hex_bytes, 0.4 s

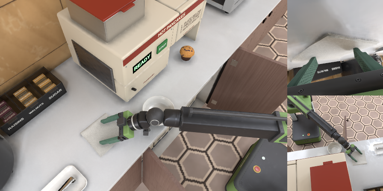R -170 935 418, -87 49 -4, 5 0 -100, 90. Camera 953, 1 84 55, 100 -1 0

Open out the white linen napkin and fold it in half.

8F591E6579D07F99042ED
